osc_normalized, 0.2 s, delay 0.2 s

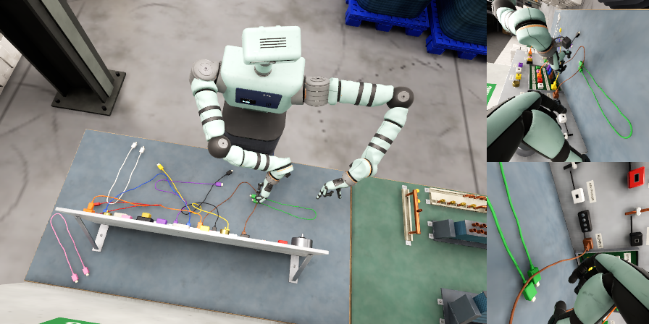R 442 69 74, -3 -50 -86, 100 -6 0, 19, tips 14 17 90, 14 62 91, 5 36 62. L 434 372 171, 50 9 -86, -18 98 0, 60, tips 13 11 103, 13 -87 105, 6 -36 62. Base. Camera 763 -21 1290, -36 0 -93, -14 99 6

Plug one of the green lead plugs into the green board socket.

[0.005, -0.012, -0.079, 0.005, -0.004, -0.001, 0.51, 0.000, 0.000, 0.000, 0.000, 0.000, 0.000, 0.000, 0.000, 0.000, 0.000, 0.000, 0.000, 0.000, 0.000, 0.000, -0.47, 0.000, 0.000, 0.000, 0.000, 0.000, 0.000, 0.000, 0.000, 0.000, 0.000, 0.000, 0.000]
